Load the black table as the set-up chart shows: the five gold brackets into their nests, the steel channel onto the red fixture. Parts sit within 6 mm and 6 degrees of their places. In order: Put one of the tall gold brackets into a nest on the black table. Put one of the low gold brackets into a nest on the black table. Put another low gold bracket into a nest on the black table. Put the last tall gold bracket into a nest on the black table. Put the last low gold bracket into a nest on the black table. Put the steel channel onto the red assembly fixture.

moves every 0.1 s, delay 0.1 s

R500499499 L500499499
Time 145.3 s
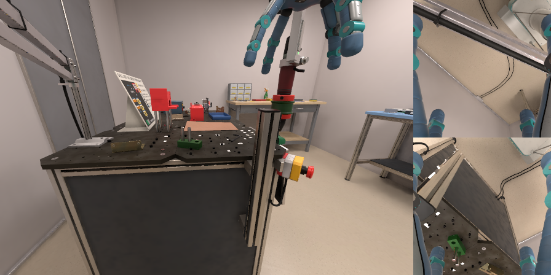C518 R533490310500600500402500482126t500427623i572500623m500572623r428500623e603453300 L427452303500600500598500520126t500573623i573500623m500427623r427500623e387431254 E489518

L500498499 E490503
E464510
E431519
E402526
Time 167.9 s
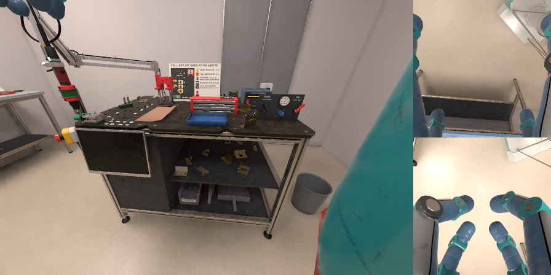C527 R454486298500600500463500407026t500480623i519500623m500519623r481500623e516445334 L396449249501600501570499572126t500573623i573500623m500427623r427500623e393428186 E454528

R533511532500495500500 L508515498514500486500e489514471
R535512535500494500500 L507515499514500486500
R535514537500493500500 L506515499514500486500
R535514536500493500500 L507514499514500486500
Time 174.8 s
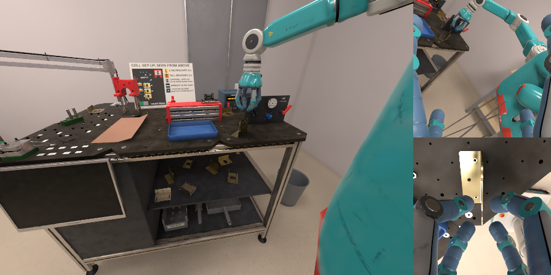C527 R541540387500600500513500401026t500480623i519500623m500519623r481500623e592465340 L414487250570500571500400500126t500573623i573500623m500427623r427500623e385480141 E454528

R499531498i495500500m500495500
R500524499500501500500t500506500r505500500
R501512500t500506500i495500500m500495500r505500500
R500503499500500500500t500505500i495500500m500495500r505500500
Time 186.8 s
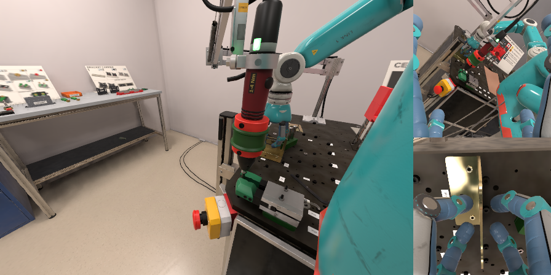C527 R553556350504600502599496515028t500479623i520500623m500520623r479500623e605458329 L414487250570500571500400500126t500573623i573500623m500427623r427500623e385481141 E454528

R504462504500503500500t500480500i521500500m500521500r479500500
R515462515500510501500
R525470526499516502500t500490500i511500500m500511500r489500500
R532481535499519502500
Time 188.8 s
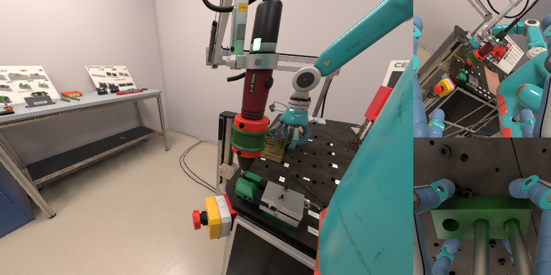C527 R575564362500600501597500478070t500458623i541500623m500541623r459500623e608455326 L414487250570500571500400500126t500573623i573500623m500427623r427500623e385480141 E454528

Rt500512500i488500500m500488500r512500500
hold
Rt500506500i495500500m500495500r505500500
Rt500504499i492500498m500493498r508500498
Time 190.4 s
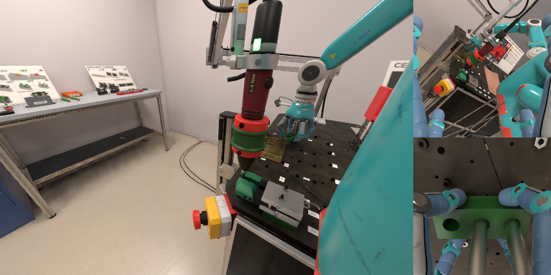C527 R582560365500600501597500478046t500470622i530500622m500529622r471500622e609452324 L414487250570500571500400500126t500573623i573500623m500427623r427500623e385481141 E454528

R502508501
Rt500511496i483500494m500484494r517500494
R501499499t500504499i494500499m500494499r506500499
Rt500499500i501500500m500501500r499500500
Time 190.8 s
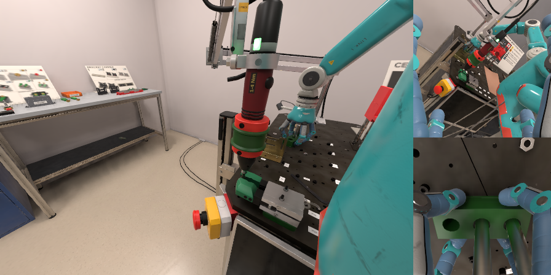C527 R584564366500600501598500478046t500470622i530500622m500529622r471500622e608454325 L414487250570500571500400500126t500573623i573500623m500427623r427500623e385480141 E454528

Rt500498500i502500500m500502500r498500500
Rt500497500i503500500m500503500r497500500
Rt500496500i504500500m500504500r496500500
R500498500t500492500i508500500m500508500r492500500
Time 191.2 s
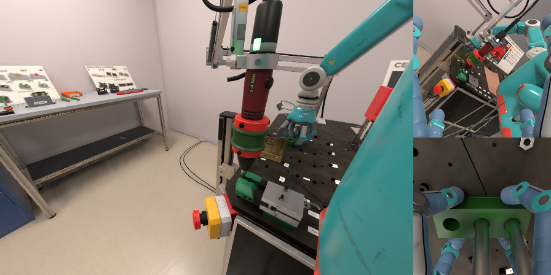C527 R585564366500600501597500478050t500468623i532500623m500532622r468500623e608454325 L414487250570500571500400500126t500573623i573500623m500427623r427500623e385481141 E454528

hold
Rt500496500i504500500r495500500
hold
hold
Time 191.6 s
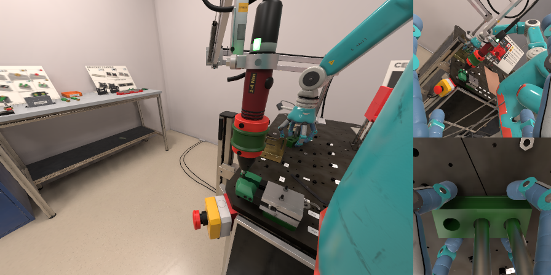C527 R584564366500600501597500478066t500460623i539500623m500539622r461500623e608454325 L414487250570500571500400500126t500573623i573500623m500427623r427500623e385481141 E454528

hold
R500481499
R500464499500501500500
R500460498500506500500e506479483
R500467496500512500500t500504500i496500500m500497500r504500500
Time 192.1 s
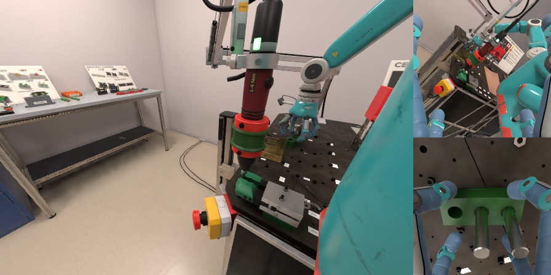C527 R584557366501600501597500477066t500460623i539500623m500540622r460500623e609449322 L414487250570500571500400500126t500573623i573500623m500427623r427500623e385480141 E454528

R500475495500516500500t500511500i488500500m500489500r512500500
R500481492500519500500t500511500
R500487487500520500500t500511500i488500500m500489500r512500500
R500492482499519500500t500511500i488500500m500489500r512500500
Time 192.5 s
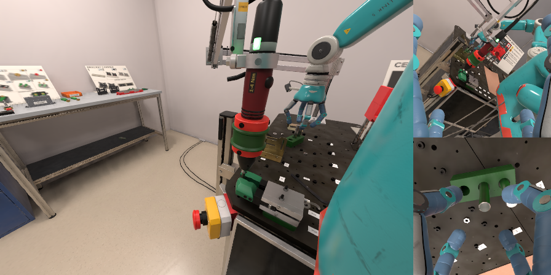C527 R584545364501600501590500456050t500469623i531500623m500532623r468500623e611443316 L414487250570500571500400500126t500573623i573500623m500427623r427500623e385480141 E454528

R500496480499519500500t500511500i489500500m500489500r511500500
R499498480500519500500t500504500i495500500m500491500r505500500
R500499480500519500500t500504500i496500500m500496500r505500500
R500499480500519501500t500501500m500499500r502500500
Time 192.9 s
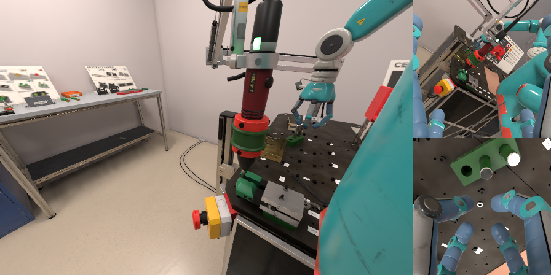C527 R584544356501600501574500433027t500480623i520500623m500521623r480500623e611438312 L414487250570500571500400500126t500573623i573500623m500427623r427500623e385480141 E454528

R500499480500519500500t500505498i492500497m500495498r508500497
R500499481500518500500t500501500i499500500m500498500r501500500e502494492
R500498488499511500500t500504498i493500497m500494497r507500497
Rt500508496i488500494m500488494r512500494
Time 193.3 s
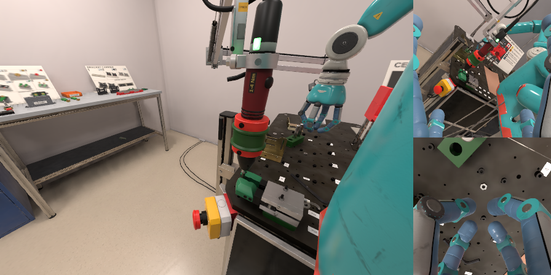C527 R584544348501600501552500415021t500483622i515500622m500517622r485500622e611435309 L414487250570500571500400500126t500573623i573500623m500427623r427500623e385480141 E454528

R500499500500501500500t500501500i499500500m500499500r501500500
R500499500t500496502i506500503m500504503r494500503
hold
R501501499
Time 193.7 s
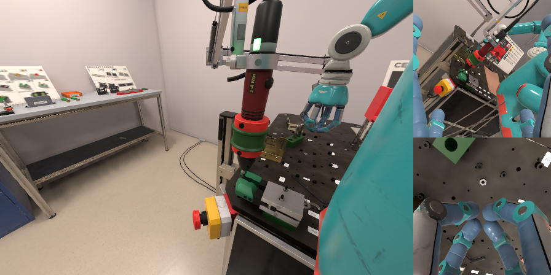C527 R584544347501600500549500413014t500486621i512500621m500513621r488500621e612435308 L414487250570500571500400500126t500573623i573500623m500427623r427500623e385481141 E454528

R501515500500499500500t500499501
R501531501
R501538501
R501537500
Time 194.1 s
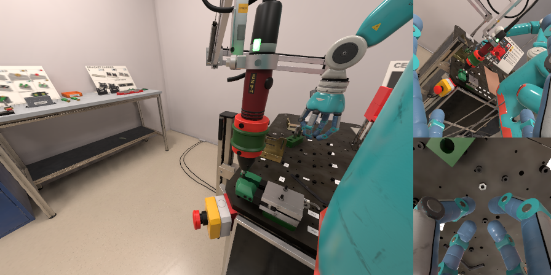C527 R584549347501600500550500413022t500482623i517500623m500517623r483500623e611439313 L414487250570500571500400500126t500573623i573500623m500427623r427500623e385481141 E454528

R501529499
R501519499
R500509500
R500502500
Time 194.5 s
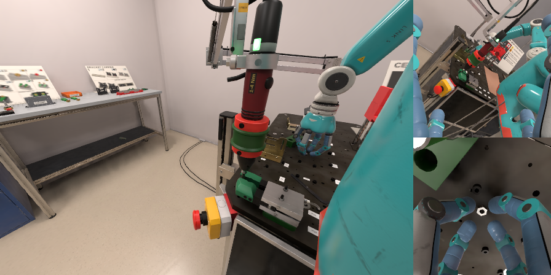C527 R584564347500600500550500413022t500482623i518500623m500517623r482500623e610448320 L414487250570500571500400500126t500573623i573500623m500427623r427500623e385481141 E454528

hold
Rt500504500i496500500m500496500r504500500
Rt500505500i495500500r505500500
R499499500t500505500i495500500m500495500r505500500
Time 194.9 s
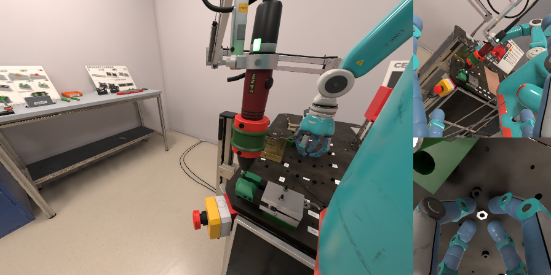C527 R584565347500600501550500413021t500483623i517500623m500517623r483500623e610448321 L414487250570500571500400500126t500573623i573500623m500427623r427500623e385481141 E454528

R495499502t500501499i498500499m500498499r502500499
R490499504t500507497i489500495m500489495r511500495
R486499506t500513493i481500489m500481489r519500489
R483498507t500516491i478500486m500478486r522500486
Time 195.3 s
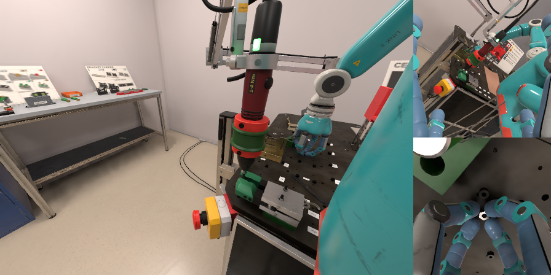C527 R582565348500600500550500413010t500488622i511500622m500512622r489500622e610449322 L414487250570500571500400500126t500573623i573500623m500427623r427500623e385481141 E454528

R483499507t500509494i486500491m500486491r514500491
R486500506t500508495i485500491m500486491r514500491
R490499504t500509494i484500489m500485490r515500490
Rt500496502i503500502m500504502r497500502
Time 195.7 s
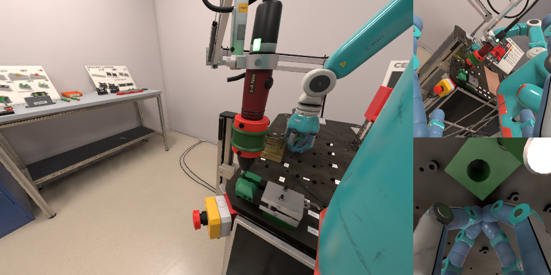C527 R575565351501600501550500413000t500493620i507500620m500507620r493500620e609452324 L414487250570500571500400500126t500573623i573500623m500427623r427500623e385481141 E454528

R499500500t500494502i504500502m500505502r495500502
Rt500493503i507500503m500507503r493500503
R500500500t500493502i507500502m500506502r493500502
hold
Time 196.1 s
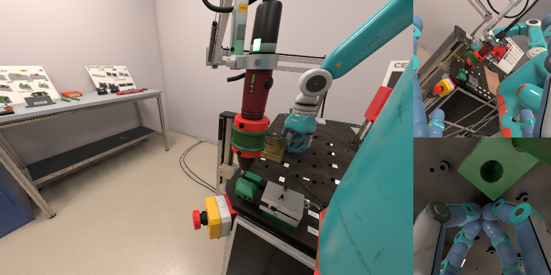C527 R574565351500600501550500413009t500489622i510500622m500511622r489500622e609453325 L414487250570500571500400500126t500573623i573500623m500427623r427500623e385481141 E454528

Ri505500501m500503501r496500501
Rt500498501m500503501
Ri503500501r497500501
Rm500503501
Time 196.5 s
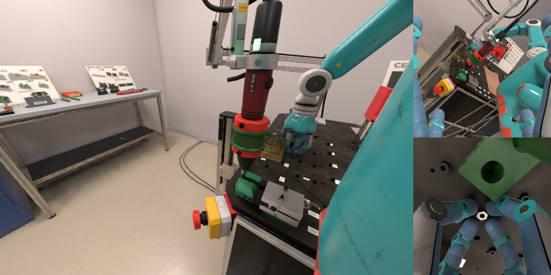C527 R574565351500600501550500413016t500485623i515500623m500514623r485500623e609453325 L414487250570500571500400500126t500573623i573500623m500427623r427500623e385481141 E454528

hold
Rt500498501
R501496499t500494500i506500500m500506500r494500500
R501481500500499500500i507500500m500507500r493500500
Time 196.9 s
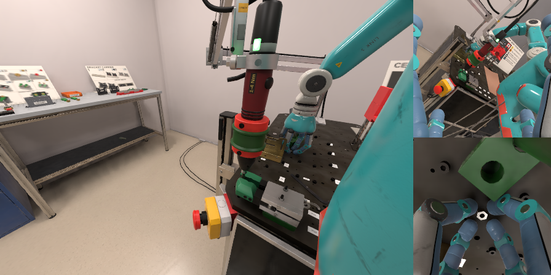C527 R574565351500600501550500413018t500484623i516500623m500516623r484500623e609453325 L414487250570500571500400500126t500573623i573500623m500427623r427500623e385481141 E454528

R501465501500497500500t500496500i504500500m500504500r496500500
R502460503501491499500t500499500i501500500m500501500r499500500
R504464506502485499500t500501500i499500500m500499500r501500500
R506469512503481498500
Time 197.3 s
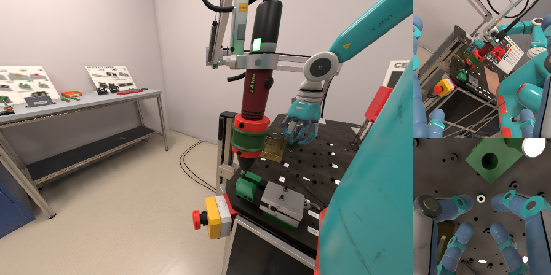C527 R574554352501600501555501417029t500479623i521500623m500521623r479500623e610445319 L414487250570500571500400500126t500573623i573500623m500427623r427500623e385481141 E454528

R509472517503480498500i499500500r501500500
R511474521503481498500
R512478523502481498500
R513482525502481497500
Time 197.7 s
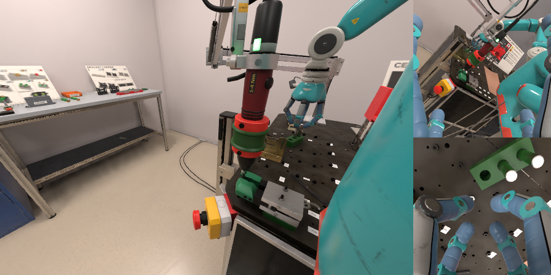C527 R578542359503600506576502435027t500480623i520500623m500520623r480500623e611439314 L414487250570500571500400500126t500573623i573500623m500427623r427500623e385481141 E454528

R515486527503480497500
R515489529503480497500
R515492529502481497500
R516494530502481496500
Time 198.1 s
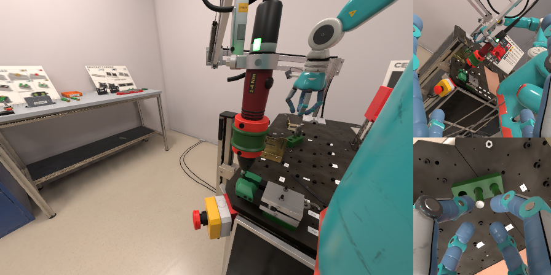C527 R584536371505599511591500460027t500480623i520500623m500520623r480500623e611440314 L414487250570500571500400500126t500573623i573500623m500427623r427500623e385481141 E454528

R516496530502481496500
R516496530503480496500
R516497529503480496500
R516497529502481495500
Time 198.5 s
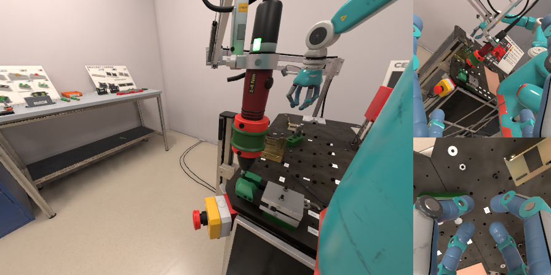C527 R591535383507599515599495487027t500480623i520500623m500520623r480500623e610443317 L414487250570500571500400500126t500573623i573500623m500427623r427500623e385481141 E454528

R516497530502481495500
R515497530502481495500
R515500528502482495500
R511510520502484495500
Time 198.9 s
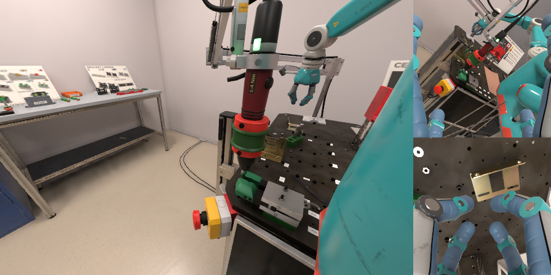C527 R598534396509598520598487515027t500480623i520500623m500520623r480500623e609449322 L414487250570500571500400500126t500573623i573500623m500427623r427500623e385480141 E454528

R507518511501488496500
R503514505501493498500
hold
hold
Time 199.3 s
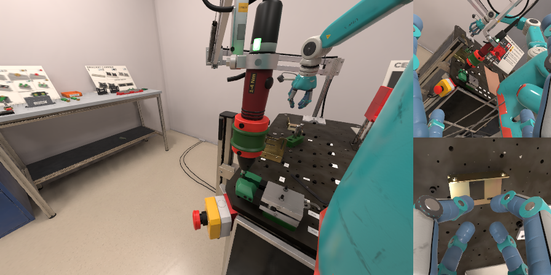C527 R601540402511597523593482532027t500480623i520500623m500520623r480500623e607454326 L414487250570500571500400500126t500573623i573500623m500427623r427500623e385481141 E454528

hold
R502511507493500503500
R502524514486500506500
R500532514484500506500
